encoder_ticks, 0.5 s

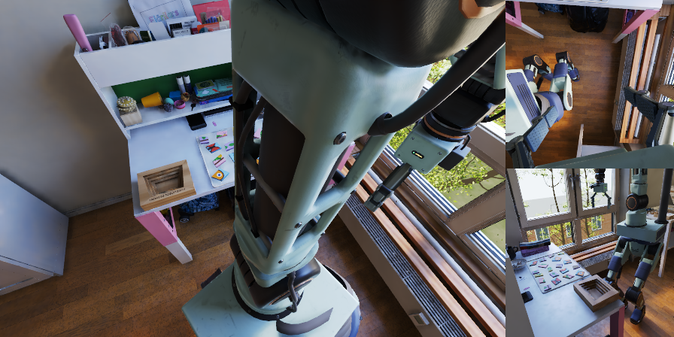R joints 104 -4 5 126 0 58 -99, -19 -320 304, 0 0 -100, 0 -100 0, 138. Torso joints 284. Base. Head -40 53. Camera -24 87 731, 46 -39 -80, -65 -76 0
3235,2001,2109,3480,2054,2710,920,138,284,0,0,2048,1588,2649

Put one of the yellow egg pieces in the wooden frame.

3235,2001,2109,3480,2054,2710,919,138,284,16,-77,1951,1588,2649
